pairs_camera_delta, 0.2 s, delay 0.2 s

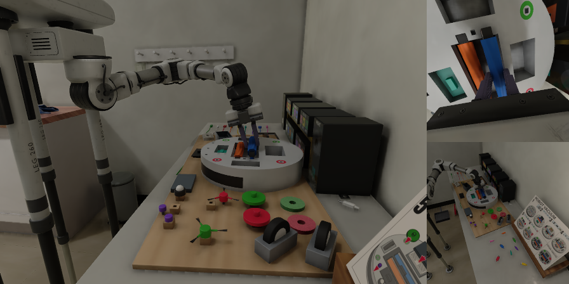R 126 3 787, 28 93 23, 95 -22 -24, 26. Base. Camera 339, -2 -96 -29

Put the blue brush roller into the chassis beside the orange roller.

position x=+0 y=+5 z=+2 grip=-26 | base forward=+0 left=+0 turn_left=+0.0
